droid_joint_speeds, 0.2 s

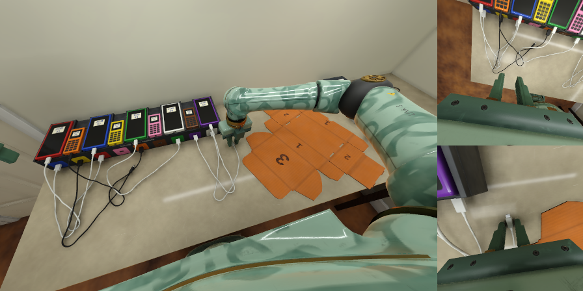R joints 87 39 -95 101 103 -94 87, 494 -173 776, 0 0 -100, 9 -100 0, 21. L joints 145 70 -116 120 149 -118 88, 411 330 1035, 1 0 -100, 0 -100 0, 25. Torso joints 244. Base. Camera 175 -20 1266, 54 -16 -83, -28 -96 0

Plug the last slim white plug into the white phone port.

[-0.02, -0.01, 0.00, -0.03, -0.01, 0.01, -0.02, 0.91, 0.00, 0.00, 0.00, 0.00, 0.00, 0.00, 0.00, 0.78, 0.000, 0.000, 0.000, 0.00]
